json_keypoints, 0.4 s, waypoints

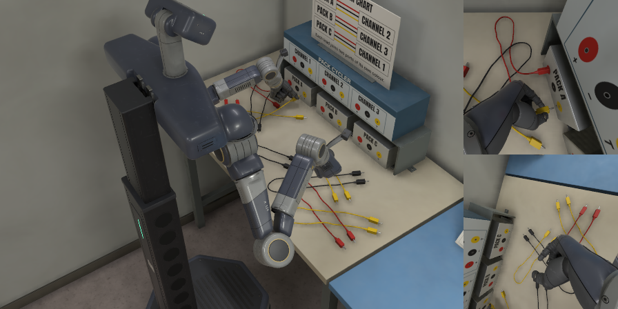R 419 -212 1033, 52 74 -43, 19 -60 -78, 13, tips 15 27 124, 15 66 125, 6 44 75, -10 40 66, -22 39 60. L 617 234 898, 59 -45 -68, -1 -84 54, 2, tips 15 -35 124, 16 -60 126, 7 -45 62, -10 -43 56, -22 -42 51. Base. Camera -449 -1173 2266, 34 64 -69, 85 -53 -6
{"right": {"points": [356.8, -300.5, 1085.3, 416.2, -202.4, 1046.2, 422.5, -222.2, 1020.2], "thumb": [14.7, 26.6, 124.3], "index": [15.1, 66.2, 125.5], "middle": [6.2, 43.6, 74.5], "ring": [-10.0, 40.1, 65.9], "little": [-21.6, 39.2, 59.6]}, "left": {"points": [546.3, 287.5, 979.6, 616.5, 224.8, 904.4, 616.7, 243.4, 892.3], "thumb": [15.2, -35.4, 124.5], "index": [15.5, -59.8, 125.6], "middle": [7.0, -45.4, 62.5], "ring": [-9.7, -42.9, 55.9], "little": [-21.8, -41.8, 50.8]}, "base": [0.0, 0.0, 0.000]}

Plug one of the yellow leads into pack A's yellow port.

{"right": {"points": [357.0, -300.5, 1085.3, 416.3, -202.4, 1046.1, 422.7, -222.3, 1020.1], "thumb": [14.8, 26.5, 124.4], "index": [14.5, 67.0, 125.2], "middle": [6.1, 43.6, 74.8], "ring": [-10.0, 40.1, 66.0], "little": [-21.3, 39.3, 59.6]}, "left": {"points": [551.8, 285.4, 981.6, 621.1, 224.9, 903.9, 620.7, 241.7, 893.0], "thumb": [16.4, -44.3, 122.0], "index": [16.7, -51.0, 122.7], "middle": [6.9, -45.4, 62.3], "ring": [-9.7, -43.1, 55.8], "little": [-21.3, -41.1, 51.1]}, "base": [0.1, 0.0, 0.000]}
